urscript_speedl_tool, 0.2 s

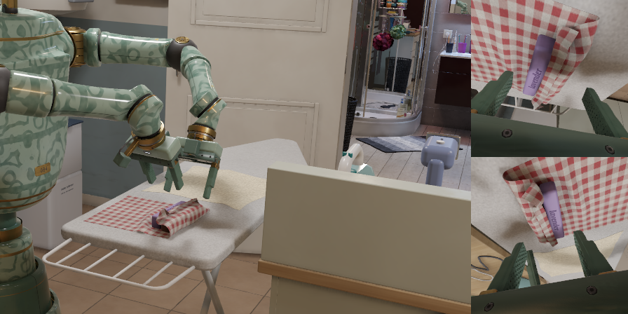R -131 445 1404, 22 87 45, -89 -1 45, 61. L -86 490 1483, -18 87 -47, 93 0 -36, 91. Base. Camera 1438, 2 26 96, 100 -6 0

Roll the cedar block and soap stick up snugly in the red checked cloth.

speedl(in_tool([-0.004, 0.002, -0.004, -0.12, -0.01, -0.21]), a=5) # right
rq_move(113) # right
speedl(in_tool([-0.005, -0.001, 0.041, 0.11, 0.04, 0.16]), a=5) # left
rq_move(45) # left
set_base([0.000, 0.000, 0.00])
